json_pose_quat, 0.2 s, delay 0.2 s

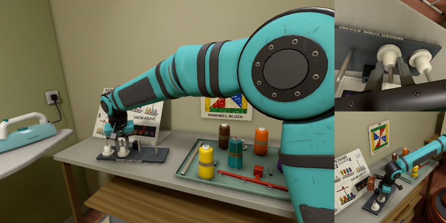R 634 540 50, 32 10 -94, -31 95 -1, 28. Camera -54 282 379, 96 8 -25, 7 -100 -6
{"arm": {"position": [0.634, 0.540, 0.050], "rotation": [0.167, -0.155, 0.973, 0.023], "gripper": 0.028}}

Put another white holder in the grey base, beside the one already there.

{"arm": {"position": [0.634, 0.540, 0.048], "gripper": 0.046}}
